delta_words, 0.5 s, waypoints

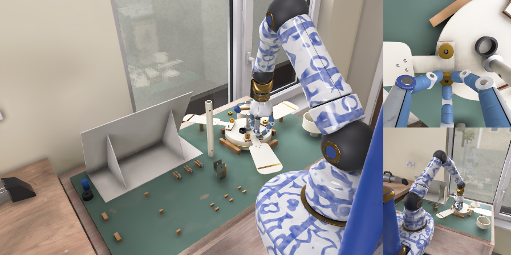R 221 632 965, 0 100 0, 42 0 91, 15, tips 0 -16 146, 12 8 146, -14 8 145. Base. Camera 733, -4 52 85, 100 8 0

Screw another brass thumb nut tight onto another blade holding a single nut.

R up 1 near 2 cw 64 close 14t500515492i482488488m517490490 B501499500
